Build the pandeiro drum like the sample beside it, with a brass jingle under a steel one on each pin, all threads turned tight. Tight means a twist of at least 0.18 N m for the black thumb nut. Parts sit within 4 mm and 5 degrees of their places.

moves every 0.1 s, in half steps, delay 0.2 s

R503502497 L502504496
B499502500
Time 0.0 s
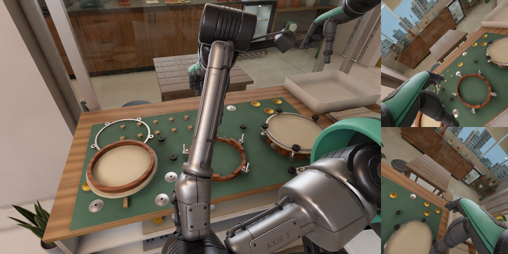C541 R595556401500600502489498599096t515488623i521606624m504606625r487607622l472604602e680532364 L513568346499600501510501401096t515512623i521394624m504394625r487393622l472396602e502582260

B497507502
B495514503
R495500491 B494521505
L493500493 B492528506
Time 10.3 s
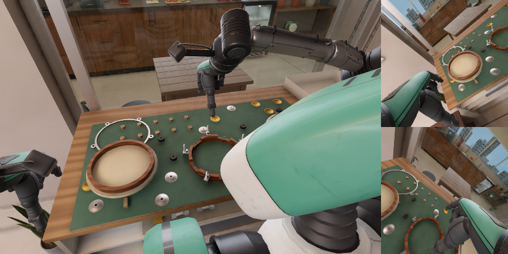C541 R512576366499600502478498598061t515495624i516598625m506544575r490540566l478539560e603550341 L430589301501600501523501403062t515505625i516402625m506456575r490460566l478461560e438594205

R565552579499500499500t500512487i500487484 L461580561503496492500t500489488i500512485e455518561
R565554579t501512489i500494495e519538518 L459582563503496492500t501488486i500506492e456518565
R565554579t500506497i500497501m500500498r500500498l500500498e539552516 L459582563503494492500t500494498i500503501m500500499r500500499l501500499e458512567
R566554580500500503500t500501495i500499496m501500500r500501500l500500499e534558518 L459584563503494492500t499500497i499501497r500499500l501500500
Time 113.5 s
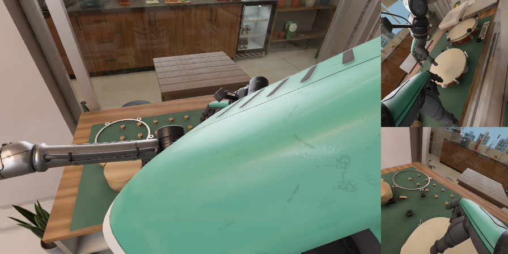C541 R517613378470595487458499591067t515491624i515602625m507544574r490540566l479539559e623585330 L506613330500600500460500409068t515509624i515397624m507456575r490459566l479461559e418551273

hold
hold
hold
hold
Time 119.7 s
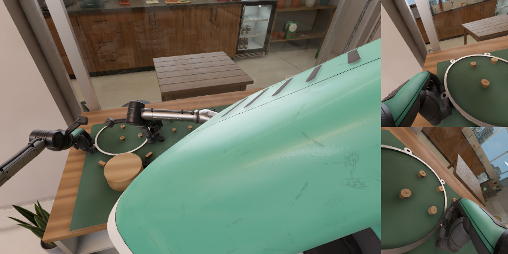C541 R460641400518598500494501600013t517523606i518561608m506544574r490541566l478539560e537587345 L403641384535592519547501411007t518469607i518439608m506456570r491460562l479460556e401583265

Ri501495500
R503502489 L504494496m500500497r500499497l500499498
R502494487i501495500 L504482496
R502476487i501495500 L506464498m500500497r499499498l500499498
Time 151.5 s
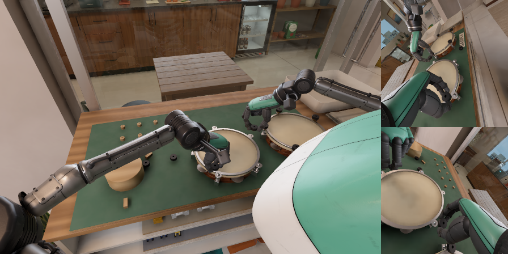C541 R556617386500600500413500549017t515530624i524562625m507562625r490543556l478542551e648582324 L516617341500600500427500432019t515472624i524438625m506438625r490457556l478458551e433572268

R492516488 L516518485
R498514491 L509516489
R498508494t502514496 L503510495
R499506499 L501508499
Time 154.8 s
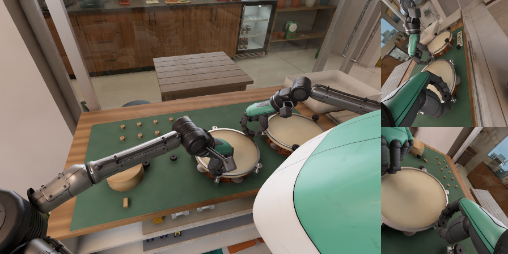C541 R555622385500600500413500549017t516530624i524562625m507562625r490543556l478542551e648583324 L519622340499600500427499432018t515472624i524439625m506439625r490457556l478458551e434571270

L503502495
L502502493
hold
L502504496
hold
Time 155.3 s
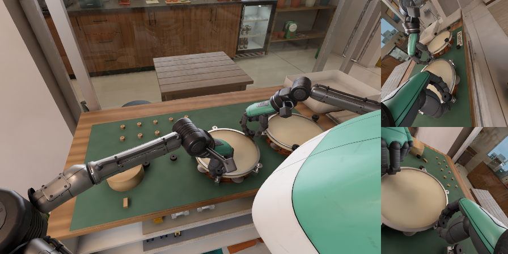C541 R555622385500600500413500549017t516529624i524562625m507562625r490543556l478542551e648583324 L519622340500600500427500432018t514472624i523439625m506439625r490457556l478458551e434571270

hold
R500500497t501511497i499494498m499495498 Lt501483496i499507498m500506498
R500498497t500504499i500498499m500498499 L502504496500508500500t502479493i499509497m500508496
R500486497t500499500i500501500m500501500 L503504497500540500500t502478493m500509496e506536534
R500474497t500499500i500502500e472494517 L503504497499574499500t503477493i498510497m499510496e511566554
R502472496500474500500t500498500i500502500m500502500 L503504497499598499500
R502482496500432500500t500498500i500503500m500502500 L502504496499606499500
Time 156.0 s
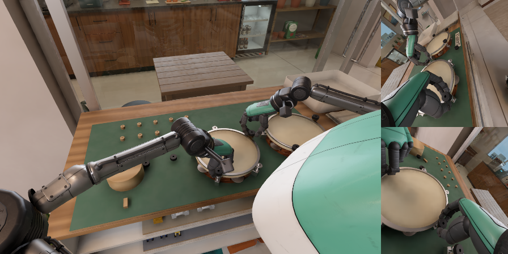C541 R555622385500600500413500549019t516528624i525563625m506563625r490543556l478542551e648583324 L519623340499600500420499439018t514472624i524439625m507439624r490457556l478458551e434573270

R503498495500400500500t500495500i500507500m500507500r500499502l500499501 L503506497499612499500i498512496
R503500497499386501500t500496500i499506500r500498506l501498505 L503506500499618499500e572526599
R501500499500380503500r500499504l500498504 L501504499499600499500
R500500497500378503500r500497504l501498506 L503504497499558499500t499478493m500508497
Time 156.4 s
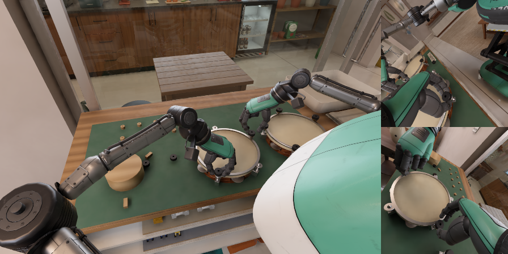C541 R555618384501600500401501513025t516526624i525566625m506566625r490543556l478542551e644584327 L519623340499600500400499505017t516471624i523438625m506440624r490457556l478458551e438583282

R499504493499398501500r500498504
R498502491500442500500l501499504
hold
Rr500500502l500500501 L501504499
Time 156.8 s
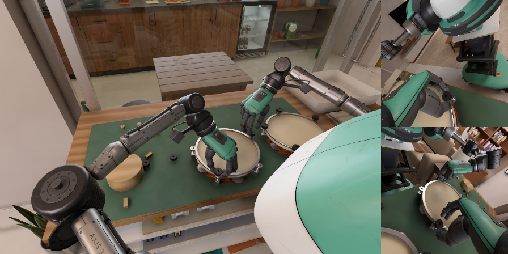C541 R554618384499600499424499434032t515523624i524570625m506570625r490539563l479539558e622586336 L519623340500600499412500548017t517471624i523438625m506440625r490457556l478458551e445584291

Rr500501501 Lt498478493
Rr500501501
Rr500501501
hold
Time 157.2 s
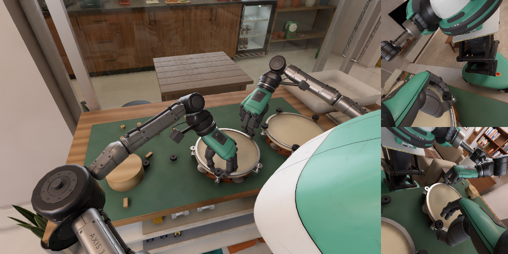C541 R555618384500600500426500432032t515523624i524570625m506570625r490540565l478539559e622586336 L519623340500600499412500548017t516471624i523438625m506440625r490457556l478458551e445584291

R502504496
hold
hold
hold
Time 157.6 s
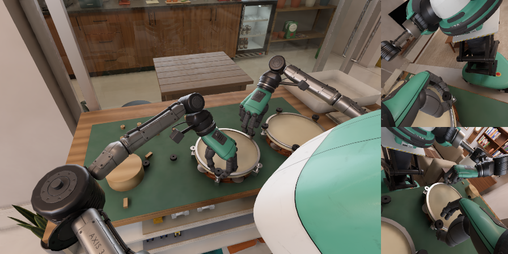C541 R555618385500600500426500433032t515523624i524570625m506570625r490540566l478539559e622586336 L519623340500600499412500548017t516471624i523438625m506440625r490457556l478458551e445584291

R505518493t500502500i500498500m500498500e461502510 L501504499t498482494i499510497m500506497
R507532493t500508500i500492500m500492500 L501500499t499493498i500504499m500502499
R507526493500500500500t500507500i500494500m500495500 L501488499t500501500i500499500m500499500
R503510495500508500500t500506499i500497499m500497499r500500499 L501474499500494500500t500501500i499499500
R503504495500546500500t501511496i499496498m500495497r500500497l501501498 L500476497503454500500t500502500i499498500m500499500e488492487
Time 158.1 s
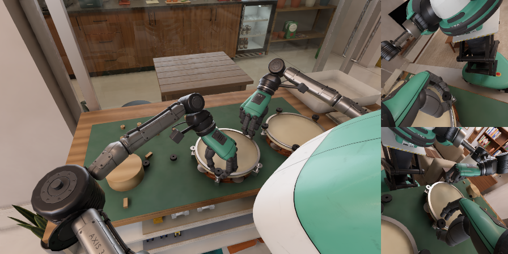C541 R556622384500600500426500432024t516527624i524566626m506567626r490540566l478539559e623587336 L519622340500600499412500548018t516471624i524438625m506439625r490457556l478458551e445584291

R502504496501590499500t501518494i498492497m499491496 L499488496503410500500t500502500i500498500m500498500e462490454
R502504496501616499500t502517494i498491497r500500497l501501497 L496496496503384500500t500506500i500494500m500492500r500501502l500501501e453488435
R502502496500620500500t502517495i499490498m499490497r500500497 L496496496501382499500t500504500i500494500m500492500r500502506l501502505
R500502497501616501500m500490497l500500498 L499500496501386499500t500502500r500502504l500502504
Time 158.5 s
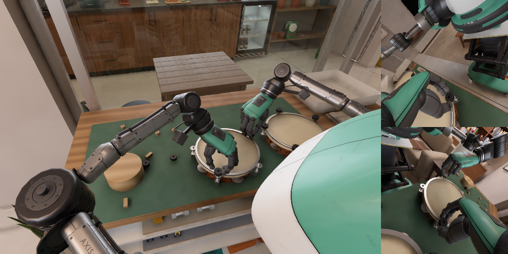C541 R556622384501600500410501457018t515532623i524565625m506566624r490540564l479540558e632588333 L519619341499600500402499521022t516473624i523436625m506438625r490457556l478458551e440581285

R499504499501610501500t501517494r500500497l500500498 L500504497501390499500r500503504l500500504e486478469
R499504499501608499500l500500498e507474493 L502500496501394499500r500502504l500501504
R501504499501606499500r500500497l500501498 L502500496500396500500l501501504
R501504499501608499500 L503498497500394500500
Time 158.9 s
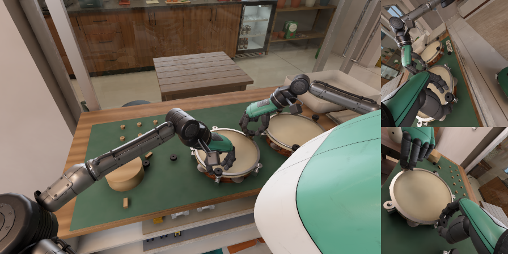C541 R555622384500600500409500542017t515532623i524563625m506565624r490540560l479540555e649583324 L518619340500600501422500437032t515477624i523430625m506430625r490460561l478460555e433575270

R500506500501610499500r500501498l500501498 L503504497500390500500r500500502l501500502
R500506500501614499500e428476540 L504502499500386500500e559454573
R499506501501618499500 L504502499500382500500r500499501
R501506501501604499500r499501499l500501499 L504500499500396500500r500499501
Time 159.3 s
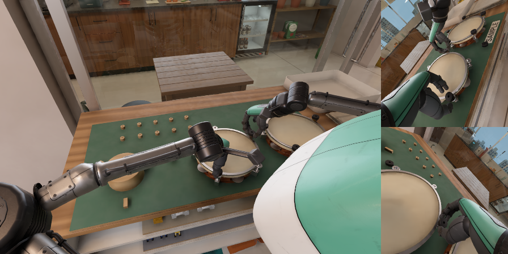C541 R555622384500600500462500592017t515532623i524563625m506564625r490541558l478541552e644577326 L518619340500600501485501401032t515477624i523430626m506430625r490461565l479461559e439566276

R503506500500562497500 L506500498500438503500
R503504500499522499500t503520493i498494498
R503504497r500501499
hold
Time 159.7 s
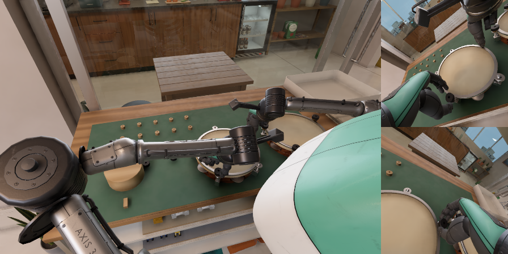C541 R554622384500600501518499598017t515531624i524562625m506563624r490542557l478542551e634574330 L518618340500600501541501409032t515477624i523430626m506430625r490460566l479461560e449560286

R503506497499500499500
hold
L503502497
L504502499499500499500
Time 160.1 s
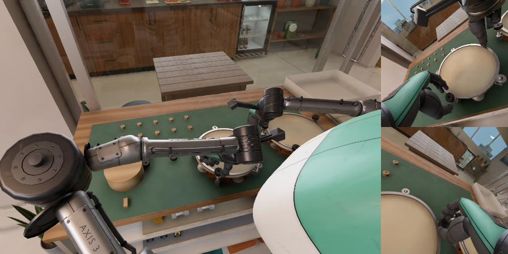C541 R554622384500600501519499598017t516531623i523562625m506564624r490543556l478542551e634574330 L518618340499600501541501409032t515477624i523430626m506430625r490460566l479461560e449560286

hold
hold
L503502497
hold
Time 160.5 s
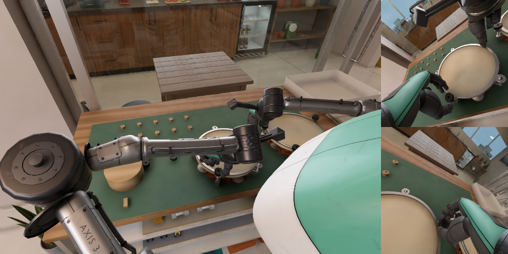C541 R554622384500600501519499598017t516531623i523562625m506564624r490543556l478542551e634574330 L519619340500600500541500409032t515477624i523430626m506430625r490460566l479461560e449560286

Rt501517495i499494498m500494498 Lt500498500i500502500m500501500
R503504497t500507498i500498499m500497499 L504512496t500493500i500508500m500507500e506508510
R503502497t500499500i500501500m500501500e481504509 L506524495i500506500m500505500
R501492499t500499500i500501500e478500509 L507524496t500492498i500504499m500503499r500500499l500500499
R501478499497496500500t500499500i500502500m500502500e481494506 L504510499500502500500t499498500i500501500m500502500r499500500
R502478496499462501500t500499500i500502500m500503500e513508497 L502504496500538500500t500496499i500504499m500503499
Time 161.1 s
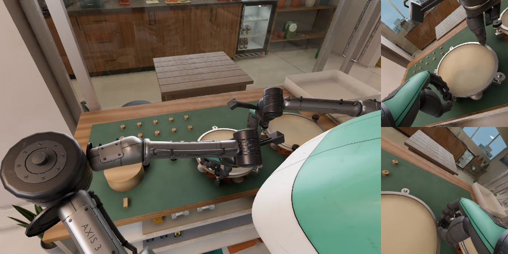C541 R555622384500600501519499598020t516529624i523563625m506564625r490543556l478542551e634574330 L519622340500600500541500409021t516471624i523435626m506435625r490460566l479461560e450560286

R503486495497418503500t500498499i500504500m500504500e543524486 L502502496499582499500t501488497i499508498m500507498r500499498l500500498
R503498495497390503500t500497500i500504500r500499502l500499502e553538482 L499502496499610499500t502479493i499512496m500510496r501500497l501500497
R504500496497384503500t499497500i500504500m500503500r500499504l500499503 L499502496501616499500t502479493m500510496
R506500498500388503500i500503501m500502501r500497505l501498505 L500502497501612499500m500511496r500500497l501499497
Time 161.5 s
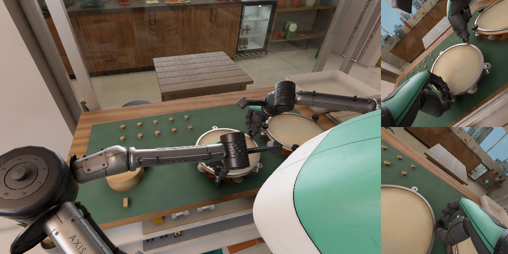C541 R555619384500600499484501599025t516527624i523566625m506568624r490543556l478542551e639574328 L519622340500600499507499400018t516470624i524437625m506436625r490459565l479461558e444563282

R506498498501394504500t499498501r500499506l500499503 L499500499500606497500i498511497r500500497
R503498497501396504500r500500504l500500503 L499500499500602497500l500500498e491540505
R503500497498398504500r500501503l500500502e457530533 L500500500500600497500r500500497l500500498e505546530
R500500497498398504500r500500502 L500500500500600497500
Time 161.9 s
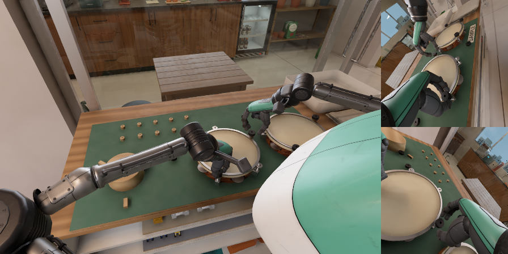C541 R556618384501600499415501553032t515523624i523570626m506570625r490540563l478540556e649582324 L519622340499600500430499429017t516469624i524438625m506436625r491460561l479460555e433575270

R500498497498392504500r500500502 L500500500499608499500
R500502497500384503500l500500501 L500500500499614499500m499509496r499499498l500499498
R503502497500380503500r500500501e362510558 L503500500499620499500
R502502496499384501500 L503500500499616499500
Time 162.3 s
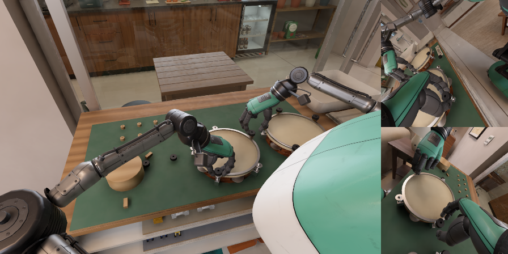C541 R556618384500600499400500492032t515523625i523570626m506570625r490541565l478540558e643585328 L518622340499600500401499484017t517469624i524438625m506437625r490460559l479460553e434580275

R500500492499420501500l501499501 L504500499499580499500t500479493r500499499l500499499
R499500490500464500500 L503500497499536499500
hold
Lr500499499
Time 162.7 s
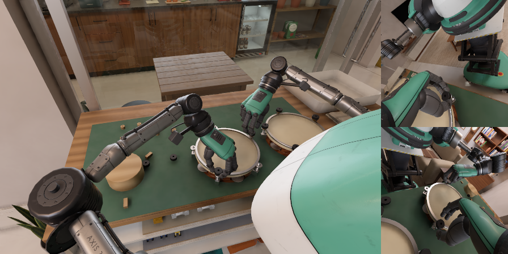C541 R556618385499600498426498433032t515523625i523570626m506570625r490540566l479539559e623586336 L518622341500600500412500548017t517469624i524438625m506437625r490458557l478459551e444585290

hold
R500504492t500503500i500497500m500497500 Lt500483494i498508497m500507497
R500516492t500506500i500491500m500492500 L503498497t500494498i499503499m500503499
R500528492504500499500t500506500i500494500 L503496497t500501500i500499500m500499500r500501501
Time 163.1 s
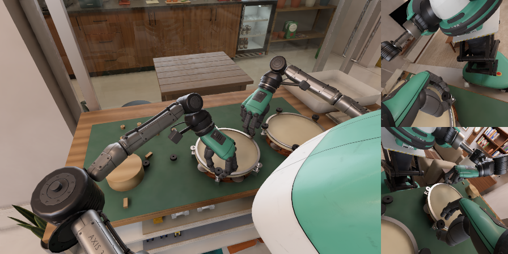C541 R556618385500600499426499432031t515524625i523570626m506570625r490540566l479539559e623586336 L518622341500600500412500548017t517469624i524438625m506437625r490458556l478458551e445585290

R499524493t500506500i500494500m500494500 L503484497t500501500m500499500e519494518
R502514493501506499500t500505500i500495500m500500499 L500472497500496500500t500501500i500498500m500498500
R503506495500542500500t500507498i500495499m500496498 L501474499501458501500t500502500i500498500m500498500
R502506496501586499500t501516494i499492497m499492496r500500497l500500498e550508485 L501490499500414503500t499505500i500494500m500495500r500500502l500501501e470494463
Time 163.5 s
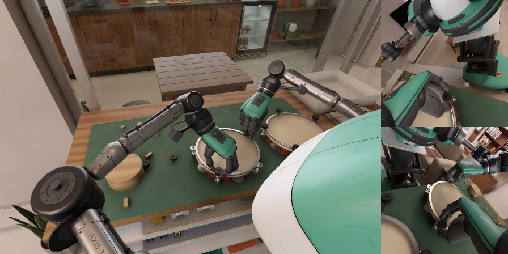C541 R556622384501600500426501433020t515529625i524563626m506565626r490540566l479539559e624587336 L519619341500600500412500547021t517471624i524436625m506435625r490459557l478458551e445583290

R502504496501614499500t503523491i498490495m499488495 L500498497500386503500i500494500r500502503l500501503e458488444
R500502497503622500500t503521492i498491496r500500497l501500497 L500498494500382500500r500501506l500501503
R501504499501618501500t503520493i498490497m500487496r500500497 L502500496501386499500t499502500m500498500r500501504l501501505
R501502499501610501500r500500497l501501498e531482481 L502500496503390500500t499501500e489474470
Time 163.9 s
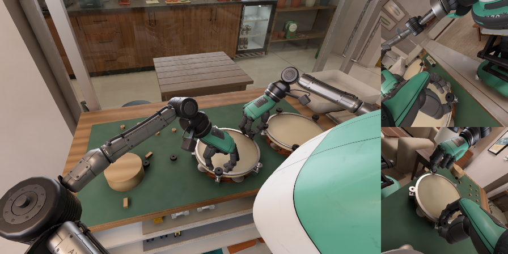C541 R555622384502600500400502494015t515532624i524560625m506564625r490540563l479539557e641586329 L518618341499600499402499481031t516476624i524430625m506431625r490460560l478459553e436579278

R501504499501606501500r500500497l500501498 L503500497501394501500r500500502l500500503
R503504497503606500500m499487495r500500497l500500498 L504500496500396500500r500500502l500500502
R503504497501608499500l500500498 L504502496500394500500r500500502
R503506497501612499500r500501497l500501498e450474528 L504502496501390501500r500500502l500500501e540458550
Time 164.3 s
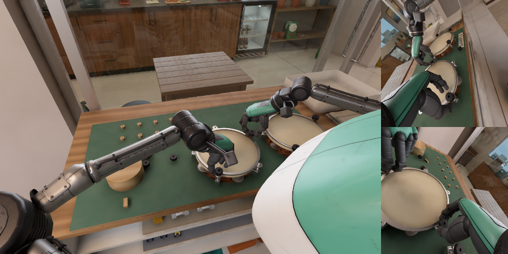C541 R555622384500600500423500563015t515532624i524561625m506564625r490540560l479540554e649581323 L518618341499600499440499420032t515477624i524430625m506430625r490460564l478460557e434573271

R501506499501616499500 L506500498501386501500l500500501
R501504499501618499500 L506500498501382501500e579448583
R501504499501608499500r499501499l500501498 L506502498501394501500
R502504496500568497500 L506500498500434503500l501501501
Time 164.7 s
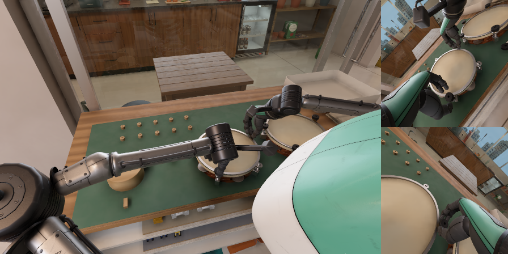C541 R554622384500600500489499599015t516532624i524561625m506564625r490541557l479541552e641575328 L519618340500600500514500401032t515477624i524430625m506430625r490460565l478460559e443563280

L504502496
R503504495t501520493r500502499 L502500496499496501500
hold
hold
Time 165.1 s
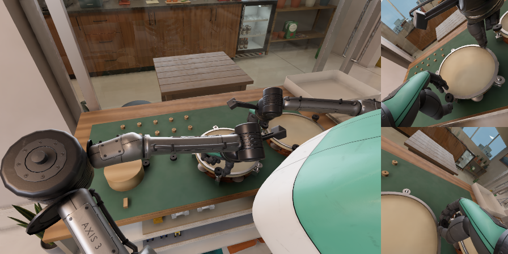C541 R554622384500600501519499598015t516532624i524560625m506564625r490543556l478542551e634574330 L519618341499600500541500409032t515477624i524430625m506430625r490460566l479461560e450559286

hold
Rt500513496i499493498m500492497 L502518496499500499500t500497500i500504500m501503500
R503500495t500503499i500498499m500498499 L500532494t500491500i500510500m501509500
R503488495t500499500i500501500m500501500 L500528494t500498500i500502500m500501500e499518511
R503478495500492500500t500499500i500502500m500501500e486496505 Lt500491498i499504499m500503499r500499499l500500499
R503478495499454501500t500499500i499502500m500502500e520506493 Lt501485495i498506497m499505497r500500497l500500497
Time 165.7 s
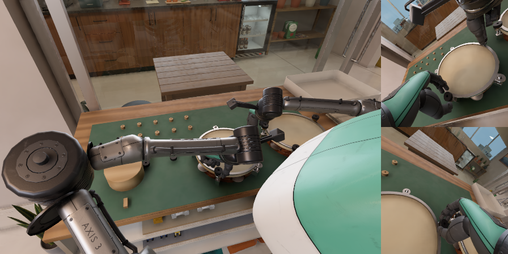C541 R554622384501600501519499598017t516530624i524561625m506564625r490543556l478542550e634574330 L519622340500600500541500409022t515472624i524435626m507434625r490460566l479461560e450560287

R503486495496412501500t500498500i500503500m500502500e546520483 L503498495501508499500t502478493i498512497m499511497l501500497
R506498495496388501500t500495500i500507500m500506500r500498502l500499502e555538481 L503500497499544499500r500500497
R506500495497384503500t499495500i500507500m500504500r500499503l500499503e539542487 L502502496499584499500i499512497m500510497r500500497l501499497
R504500496498386504500t499496500r500498507l501498506e519540497 L499502496500606497500t501482494
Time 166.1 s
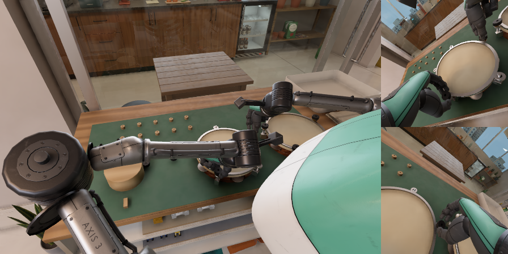C541 R555618384501600499480501598022t516528624i524564625m506567625r490543556l478542550e644575326 L519622340500600500537500407018t516468623i523435625m506435624r490460563l479461557e447561284

R503498497500388506500r500500505l501499504 L499500496500610497500i499510497r500500497l500500498
R506500498500392506500m501500500r500499503 L500502494501608499500r500500497l500500498
R506498498500394506500r500500502l500500502 L502502496501604499500
R504500496500398503500r500500502 L500500494500602497500e491540505
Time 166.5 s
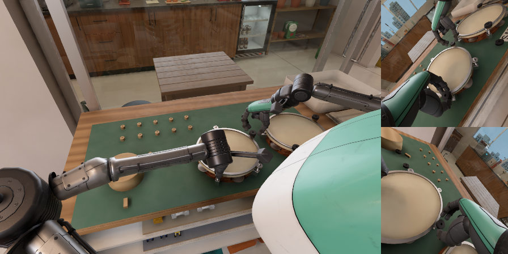C541 R556618384501600499417501556031t515524624i524570625m506570625r490542562l479540556e649582324 L519622340500600499467499405017t516468624i524436625m506436625r491460560l479460554e435571272

R503500497500398503500r500500502 L500500497500600497500r499499498l500499498
R503500497500398503500r500500502l500500502e393516555 L500500497500602497500e517550552
R502500496499392501500 L500500497499608499500
R500500494500390500500r500499501 L502502496499616499500r500498499l500499499
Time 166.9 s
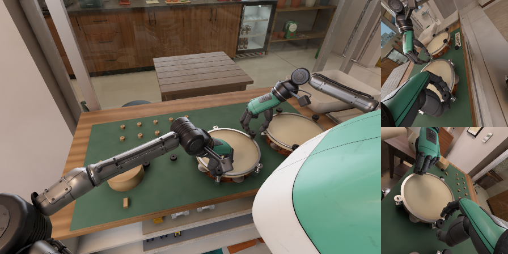C541 R557618384501600499400501497032t515523624i524570625m507570625r490541564l478540558e642586328 L518622340500600500419500441017t516468624i524437625m506436625r490460558l479460552e433576271

R499502493499422501500r500499501l501499501 L502500496500620500500e565530600
R500502492500464500500 L502500496501616499500
L503500495501580499500
R503498492501500499500 L503500495499536499500
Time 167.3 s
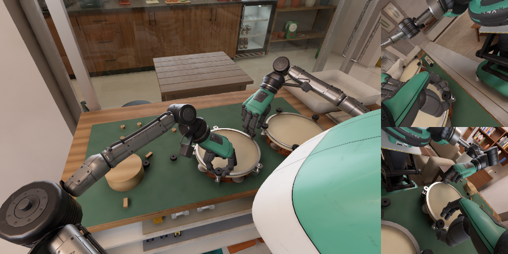C541 R556618384500600499424499435032t515523624i524570625m507570625r490541566l478539559e624586335 L518623341500600500401500515017t516468624i524437625m506436625r490458556l478459551e439584283

hold
R499500493
hold
R500508492t500504500i500495500m500495500 Lt500489497i499505498m500505498
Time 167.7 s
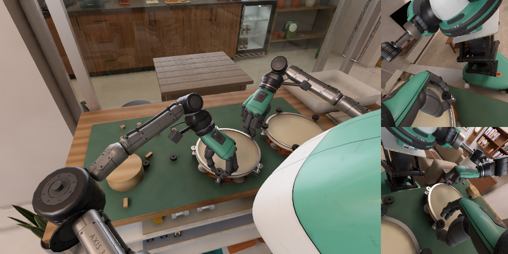C541 R557618384500600499426499432032t515523624i524570625m507570625r490540566l479539560e623586336 L518623341501600499413501549017t515468624i524437625m506436625r490458556l478459551e445585291

R499522490503500500500t500510500i500490500m500489500 L500498497t500499500i500501500m500501500
R499528490t500503500i500499500m500499500e467510508 L500492497t500501500i500499500m500499500e517496517
R499520493t500506499i500498499m500498499r500500498l500501498 L500478497t500501500i500499500m500499500
R502512496501522499500t500505498r500500497 L500472497501478501500t500502500i500498500m500498500
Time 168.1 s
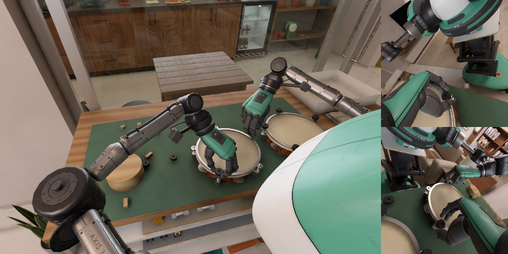C541 R556620384500600500426500432020t515529624i524564626m507564625r490540566l479539560e624587335 L519622341501600499413501548019t515470624i524436625m506435625r490458556l478459551e445584291

R500504497503564500500t500508498i499495499m499494498l500500497 L500480497503434503500t500502500i500497500m500498500
R500502494501602501500t500508498r500500497l500500498e564508478 L499492496503398503500t500505500i500495500m500496500r500500503l500500502e459490448
R500502494501618501500t501509498i499495499m499493498l500500498 L500498494503382500500t500505500r500501504l500501503e458482438
R499502496501618501500t502510498r500501498l500501498 L500500494503382500500r500502508l501502506
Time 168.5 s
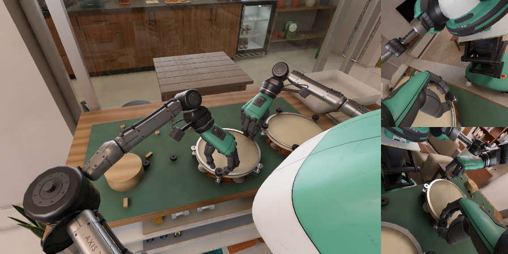C541 R556622384501600501415501447019t515530623i524564625m507565625r490540564l479539558e630587334 L518618341499600500405500531023t515471624i524434625m506433625r490458556l478459551e442582287

R499504499501612501500t502511498m500493498r500501498 L502502496501388499500l500501503
R499502499501608501500t502512497i499495499r500501498l500501498 L500500497501392499500
R499504499500606500500t502514496i499494498m500492497r500501498e500474497 L503500497501394499500r500500502l500500502
R499504499500606500500t502515495i499493498m500491497r500501498 L503500497501396499500r500500502
